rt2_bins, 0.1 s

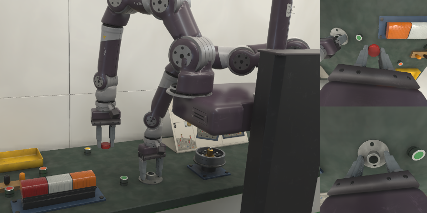R 345 156 22, 0 0 -100, -8 100 0, 60. L 339 342 172, -1 -1 -100, 19 98 -1, 33. Base. Camera -812 741 638, 86 -45 -26, -45 -89 6

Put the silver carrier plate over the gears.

0 128 128 128 128 128 128 201 128 128 128 128 128 128 194 128 128 128
